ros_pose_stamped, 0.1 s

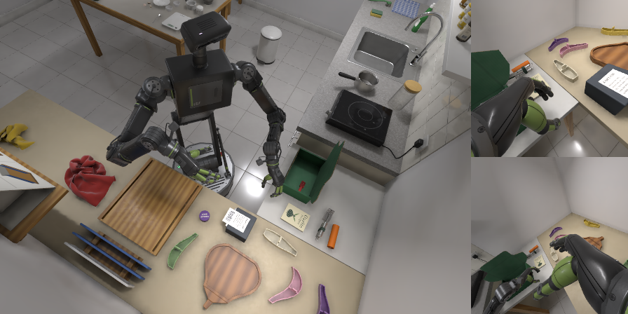R 494 -104 454, 0 88 -48, 99 -5 -9, 96, tips 15 -12 123, 21 106 124, 4 106 125, -13 107 122, -28 104 102. L 561 172 115, 17 -34 -93, -93 -37 -4, 49, tips 15 -15 124, 24 -79 125, 6 -79 125, -10 -40 66, -22 -39 60. Base. Camera 899 -253 1240, -44 26 -86, 37 92 9
right_pose: {position: {x: 0.4944, y: -0.1044, z: 0.4539}, orientation: {x: -0.639, y: -0.577, z: -0.341, w: 0.378}}
right_gripper: {position: 0.0960}
right_thumb: {thumb_x: 0.0149, thumb_y: -0.0119, thumb_z: 0.1231}
right_index: {index_x: 0.0211, index_y: 0.1056, index_z: 0.1242}
right_middle: {middle_x: 0.0039, middle_y: 0.1062, middle_z: 0.1253}
right_ring: {ring_x: -0.0126, ring_y: 0.1067, ring_z: 0.1216}
right_little: {little_x: -0.0281, little_y: 0.1044, little_z: 0.1022}
left_pose: {position: {x: 0.5609, y: 0.1719, z: 0.1152}, orientation: {x: 0.811, y: -0.552, z: 0.169, w: 0.093}}
left_gripper: {position: 0.0491}
left_thumb: {thumb_x: 0.0147, thumb_y: -0.0148, thumb_z: 0.1244}
left_index: {index_x: 0.0241, index_y: -0.0790, index_z: 0.1253}
left_middle: {middle_x: 0.0065, middle_y: -0.0790, middle_z: 0.1251}
left_ring: {ring_x: -0.0097, ring_y: -0.0402, ring_z: 0.0657}
left_little: {little_x: -0.0216, little_y: -0.0395, little_z: 0.0598}
base: {forward: 0.0000, left: 0.0000, turn_left: 0.000}

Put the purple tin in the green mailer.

right_pose: {position: {x: 0.4944, y: -0.1044, z: 0.4539}, orientation: {x: -0.638, y: -0.577, z: -0.341, w: 0.378}}
left_pose: {position: {x: 0.5614, y: 0.1157, z: 0.1186}, orientation: {x: 0.780, y: -0.589, z: 0.184, w: 0.106}}
left_gripper: {position: 0.0547}
left_thumb: {thumb_x: 0.0147, thumb_y: -0.0115, thumb_z: 0.1243}
left_index: {index_x: 0.0241, index_y: -0.0816, index_z: 0.1252}
left_middle: {middle_x: 0.0065, middle_y: -0.0820, middle_z: 0.1251}
left_ring: {ring_x: -0.0097, ring_y: -0.0402, ring_z: 0.0654}
left_little: {little_x: -0.0210, little_y: -0.0395, little_z: 0.0591}
